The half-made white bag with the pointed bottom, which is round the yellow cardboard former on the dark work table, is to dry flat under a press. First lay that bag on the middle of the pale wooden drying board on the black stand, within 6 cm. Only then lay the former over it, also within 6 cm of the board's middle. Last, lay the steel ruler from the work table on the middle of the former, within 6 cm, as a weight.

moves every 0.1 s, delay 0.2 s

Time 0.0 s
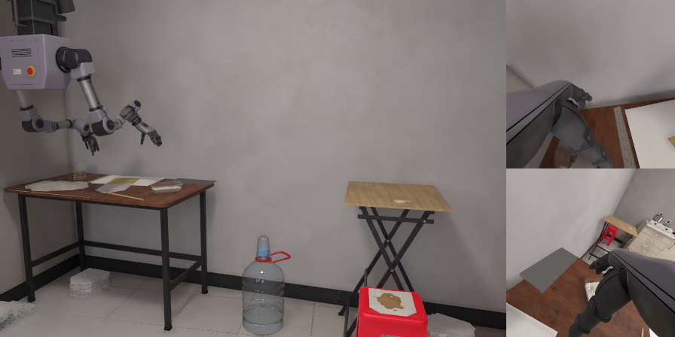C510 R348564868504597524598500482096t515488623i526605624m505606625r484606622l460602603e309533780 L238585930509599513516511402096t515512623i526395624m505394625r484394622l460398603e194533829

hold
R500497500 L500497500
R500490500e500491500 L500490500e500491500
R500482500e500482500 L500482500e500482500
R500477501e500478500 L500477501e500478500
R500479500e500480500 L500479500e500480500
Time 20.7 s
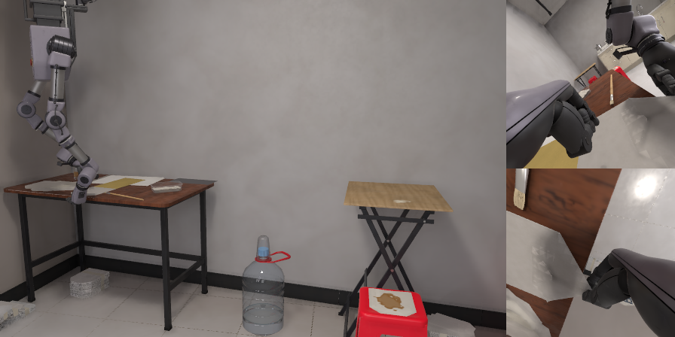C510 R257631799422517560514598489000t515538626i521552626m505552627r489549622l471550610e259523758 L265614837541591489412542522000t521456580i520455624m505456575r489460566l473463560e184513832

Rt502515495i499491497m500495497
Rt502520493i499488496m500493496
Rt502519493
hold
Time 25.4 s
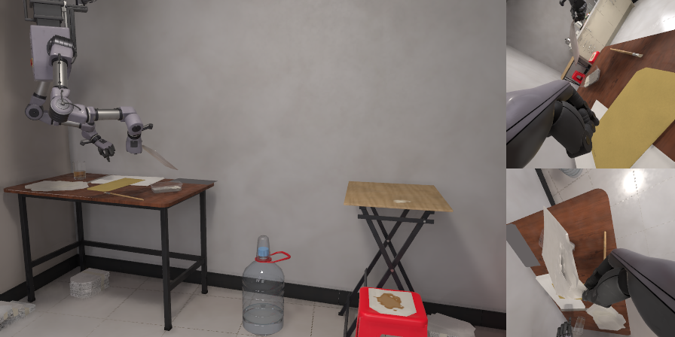C510 R350560788469514594504599487000t515538625i521551626m505551627r489547622l472549610e289510710 L276593889528594518418514555000t521456580i520455624m505456575r489460566l473463560e183516855

hold
hold
B502498501
B506492502
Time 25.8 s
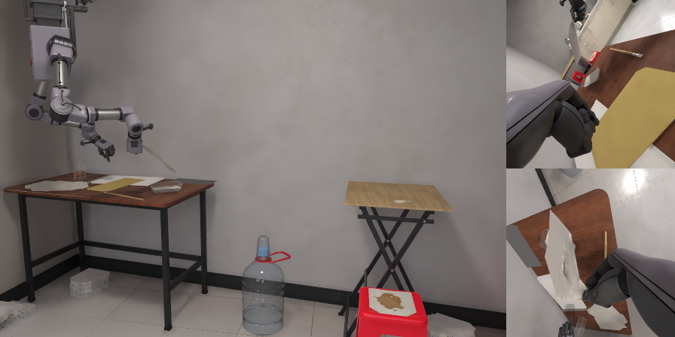C510 R350560787470514594504599487000t515538625i521551626m505551627r489547622l472549610e289510709 L276593889528594518418514555000t521456580i520455624m505456575r489460566l473463560e183516855

B511485504
B516478506
B521471508
B525465509
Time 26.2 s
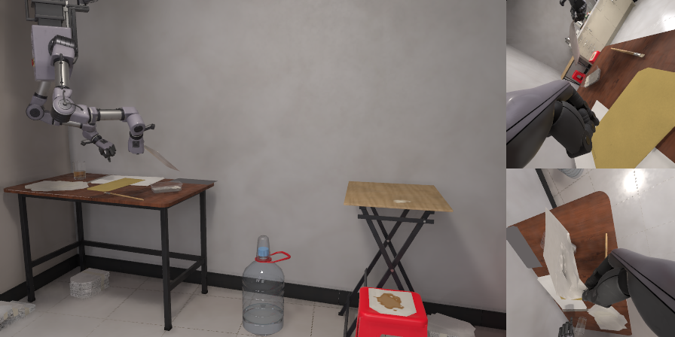C510 R355560786469514594504599487000t515538625i521551626m505551627r489547622l472549610e297510707 L280593887528594518417515554000t521456580i520455624m505456575r489460566l473463560e189515851

B529460510
B533455512
B535452513
B538448514
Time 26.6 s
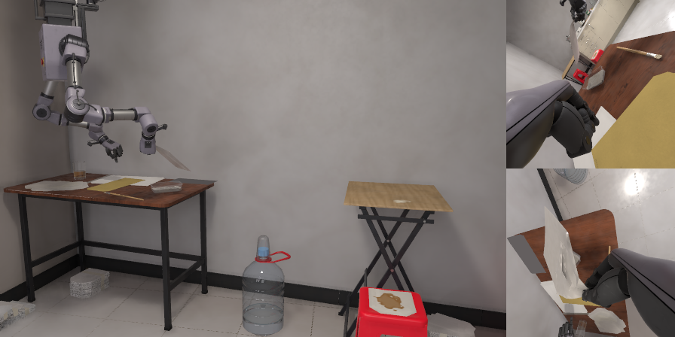C510 R373560781466513593505599487000t515538625i521551626m505551627r489547622l472549610e319510700 L296593879528594519416515552000t521456580i520455624m505456575r489460566l473463560e207515841

B539447515
B541445515
B541445515
B540445515
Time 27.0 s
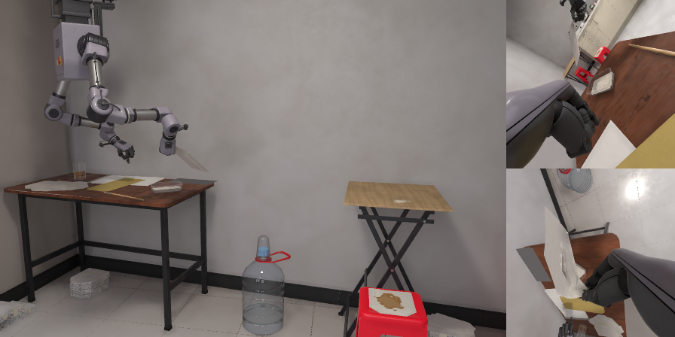C510 R400560775462513592505599488000t515538625i521551626m505551627r489547622l472549610e350510691 L318593870527594520413515548000t521456580i520455624m505456575r489460566l473463560e232515827

B539446515
B539447514
B536452513
B533456512
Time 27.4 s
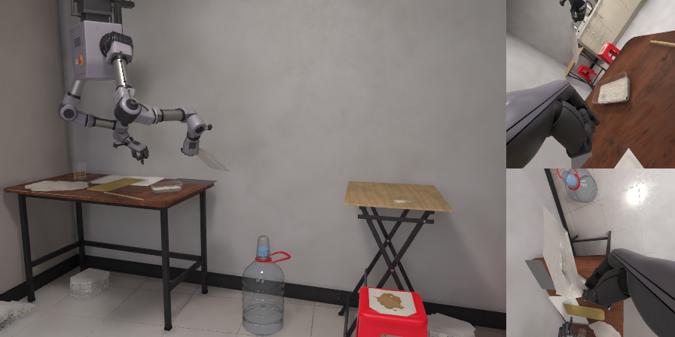C510 R429560770458514590506599488000t515538625i521551626m505551627r489547622l472549610e382510684 L342593861526594521411515544000t521456580i520455624m505456575r489460566l473463560e258515814

B529461511
B525465509
B521471508
B516477506
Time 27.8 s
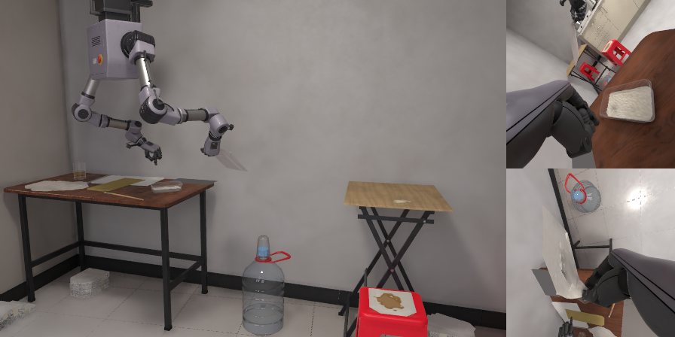C510 R451560767455514588507599488000t515538625i521551626m505551627r489547622l472549610e406510680 L362593855525594522410515540000t521456580i520455624m505456575r489460566l473463560e277515806

B511484504
B506492502
B503496501
B503494502
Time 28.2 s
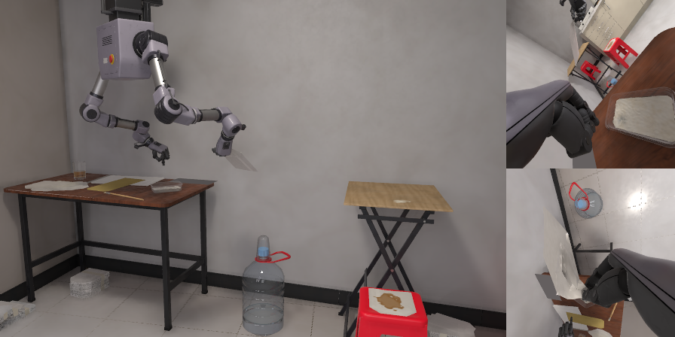C510 R462560766453514587507599488000t515538625i521551626m505551627r489547622l472549610e416510678 L371593852525594522409515539000t521456580i520455624m505456575r489460566l473463560e285516802

B507487504
B512478506
B516469507
B519462509
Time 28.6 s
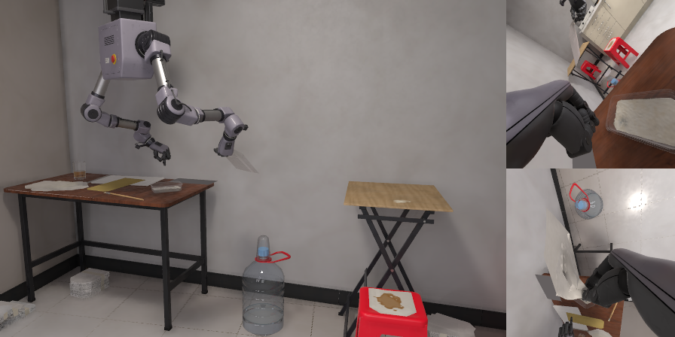C510 R465560765452513587507599488000t515538625i521551626m505551627r489547622l472549610e422510677 L373593851524594523409514538000t521456580i520455624m505456575r489460566l473463560e290515799

B522457511
B526452512
B528447513
B529445514
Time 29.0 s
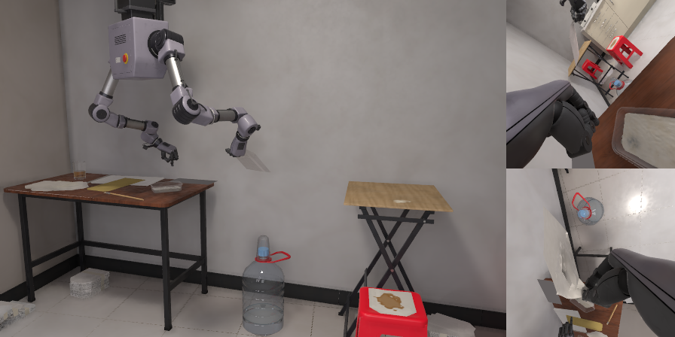C510 R483560761450513586507599488000t515538625i521551626m505551627r489547622l472549610e444510671 L388593844524594523408514536000t521456580i520455624m505456575r489460566l473463560e308515789

B531442515
B532440515
B532440515
B532440515
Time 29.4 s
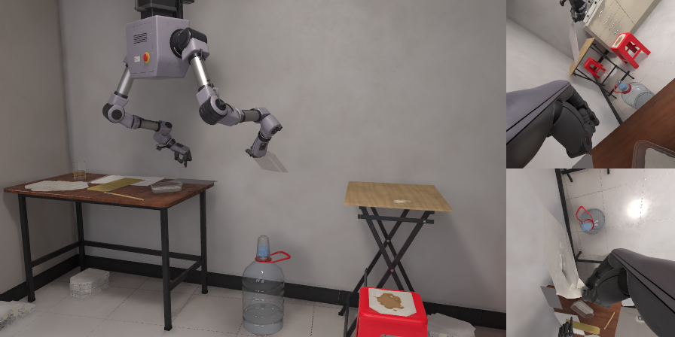C510 R509560756446513583508599489000t515538625i521551626m505551627r489547622l472549610e475510664 L412593834523594524406515531000t521456580i520455624m505456575r489460566l473463560e334515776

B531441515
B530442515
B528447513
B526451512
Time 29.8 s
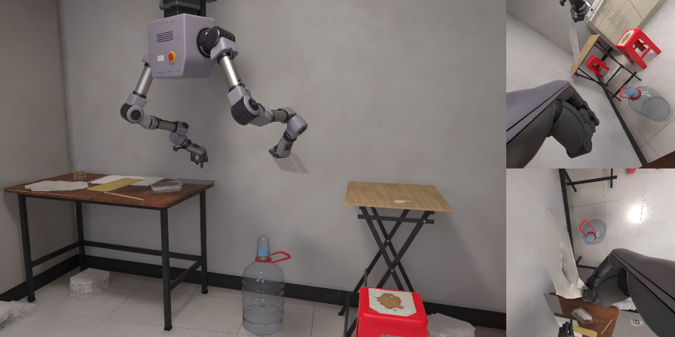C510 R537560752442514581508599489000t515538625i521551626m505551627r489547622l472549610e506510658 L436593825522594525405515527000t521456580i520455624m505456575r489460566l473463560e360515764

B523457511
B520462510
B516469508
B512476506
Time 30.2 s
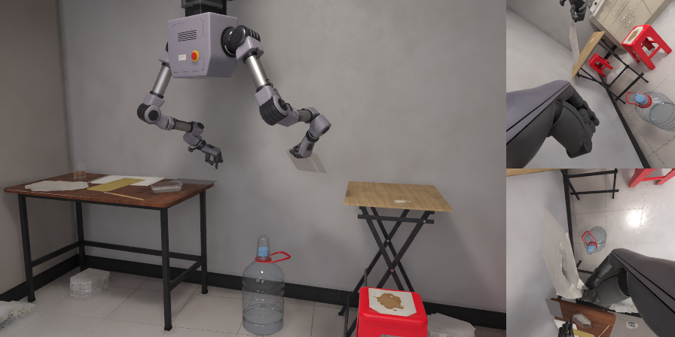C510 R559560749439513578508599489000t515538625i521551626m505551627r489547622l472549610e530510655 L455593819521594526404514523000t521456580i520455624m505456575r489460566l473463560e381515756

B508484504
B504492502
B502496501
B502493502
